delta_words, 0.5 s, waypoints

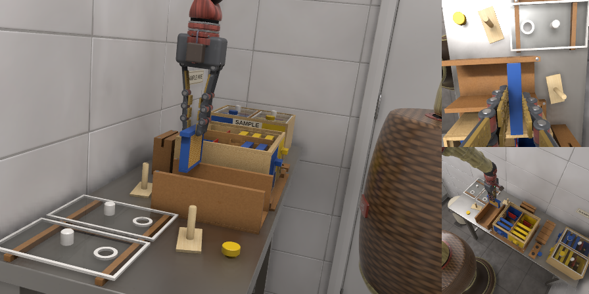R -37 169 872, -1 100 0, -96 0 26, 19. Base. Camera 349, 3 24 97, 99 -11 0

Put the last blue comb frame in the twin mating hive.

R right 31 up 64 away 53 tipaway 2 tipright 1 close 7
